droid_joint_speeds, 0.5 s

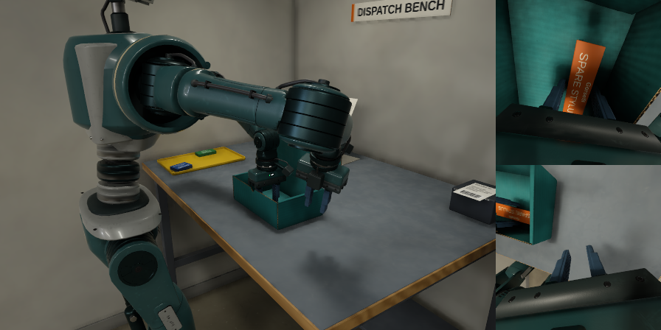R joints 78 72 -99 118 86 -60 18, 383 -264 122, 7 27 -96, 45 -87 -21, 31. L joints 78 8 -115 86 79 -64 -6, 400 -11 18, 0 0 -100, -100 -2 0, 48. Torso joints 481. Base. Camera -159 -906 519, 46 83 -33, 87 -49 -3

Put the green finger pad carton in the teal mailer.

[0.00, 0.00, 0.00, 0.00, 0.00, 0.00, 0.00, 0.72, 0.10, 0.04, 0.06, 0.12, 0.05, -0.09, 0.03, 0.53, 0.000, 0.000, 0.000, 0.000]
